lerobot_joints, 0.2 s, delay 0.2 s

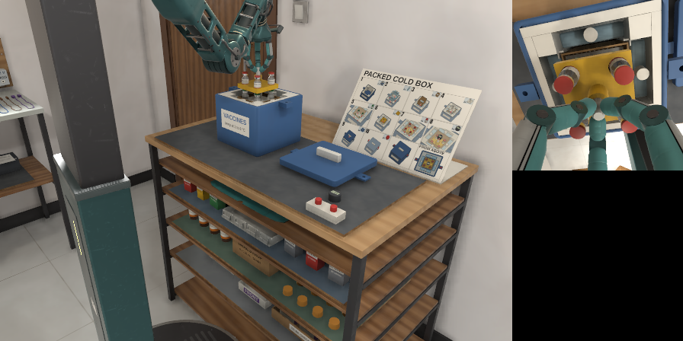R joints -29 40 89 19 -90 157, 539 297 1144, 4 3 -100, -52 -85 -4, 7, tips 0 -11 152, 11 6 152, -12 7 152. Torso joints 839. Base. Camera -265 -881 1438, 50 75 -44, 83 -56 0
{"j1.pos": -29.0, "j2.pos": 40.1, "j3.pos": 88.6, "j4.pos": 18.8, "j5.pos": -89.8, "j6.pos": 156.9, "grip.pos": 5, "thumb_x.pos": 0.0, "thumb_y.pos": -10.5, "thumb_z.pos": 151.9, "index_x.pos": 10.5, "index_y.pos": 6.1, "index_z.pos": 151.6, "middle_x.pos": -11.6, "middle_y.pos": 6.7, "middle_z.pos": 151.5, "t1.pos": 838.9, "forward.pos": 0.0, "left.pos": 0.0, "turn_left.pos": 0.0}

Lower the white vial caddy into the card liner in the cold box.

{"j1.pos": -29.4, "j2.pos": 40.2, "j3.pos": 86.6, "j4.pos": 18.0, "j5.pos": -88.6, "j6.pos": 156.4, "grip.pos": 6, "thumb_x.pos": 0.0, "thumb_y.pos": 9.3, "thumb_z.pos": 140.0, "index_x.pos": -13.3, "index_y.pos": -7.8, "index_z.pos": 133.8, "middle_x.pos": 13.3, "middle_y.pos": -7.3, "middle_z.pos": 132.6, "t1.pos": 838.9, "forward.pos": -0.1, "left.pos": 0.0, "turn_left.pos": 0.0}
